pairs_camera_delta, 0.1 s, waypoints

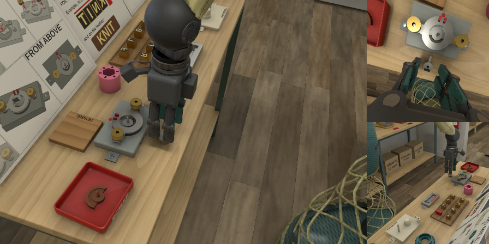R -35 2 701, -8 68 73, 29 -68 67, 43. Camera 567, 8 -68 -73

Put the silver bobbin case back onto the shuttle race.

position x=+0 y=+1 z=+2 rotation rx=+0.0 ry=+0.8 rz=+0.7
